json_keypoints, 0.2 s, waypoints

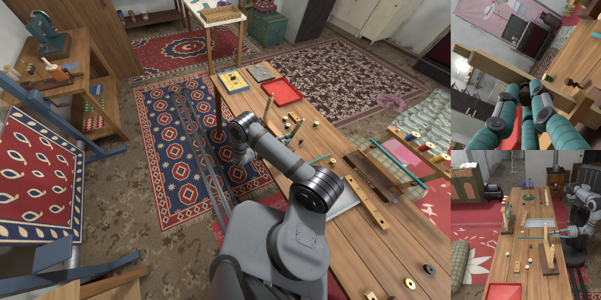R 574 34 177, 73 -69 -5, -66 -68 -32, 18. Base. Camera 4 191 855, 49 17 -86, 32 -95 0
{"arm": {"points": [486.6, 115.8, 183.3, 586.2, 46.3, 183.4, 561.2, 20.7, 171.1]}, "base": [0.0, 0.0, 0.000]}

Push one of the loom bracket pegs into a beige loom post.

{"arm": {"points": [488.5, 114.5, 183.4, 579.2, 35.1, 191.0, 571.4, 28.8, 163.5]}, "base": [-0.2, -0.1, 0.001]}
